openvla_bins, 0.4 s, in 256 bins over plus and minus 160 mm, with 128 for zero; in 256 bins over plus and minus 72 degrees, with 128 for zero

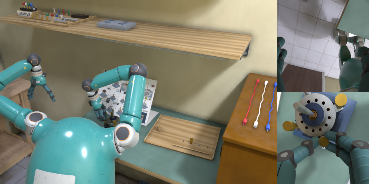R -199 151 1516, 31 80 52, -11 57 -82, 8, tips 0 -14 146, 12 11 146, -12 12 146. L -563 34 1497, 0 89 46, 98 10 -20, 126, tips 0 75 145, 12 -74 147, -12 -74 147. Camera 1815, 0 -89 -46

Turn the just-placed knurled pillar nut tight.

129 128 128 150 187 167 0 128 130 127 128 127 127 128 126 127 128 128 128 128 128 128 255 128 128 128 128 128 128 128 128 128
